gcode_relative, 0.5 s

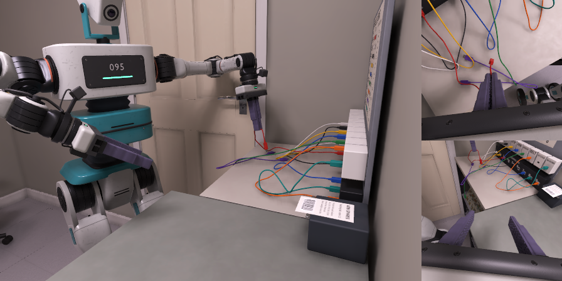R 400 -81 966, 18 82 -54, 98 -21 0, 80. L 366 445 943, 24 -1 -97, -4 -100 0, 3. Base. Camera 1013 -391 1193, -71 64 -27, 68 73 -4

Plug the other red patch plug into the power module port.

T2 G91 G1 X0.5 Y-0.1 Z0.0 A0.0 B0.0 C0.0 S0.0
